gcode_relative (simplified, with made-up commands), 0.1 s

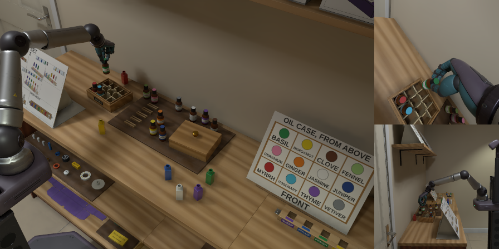R 722 217 187, 0 -1 -100, 91 41 0, 13, tips 15 32 124, 24 59 125, 6 61 126, -10 42 56, -22 41 51. Base. Camera -330 -1042 1207, 60 43 -67, 59 -80 2

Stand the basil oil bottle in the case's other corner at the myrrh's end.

G91 G1 X0.3 Y0.0 Z-1.9 A0.0 B0.0 C0.0 S0.1
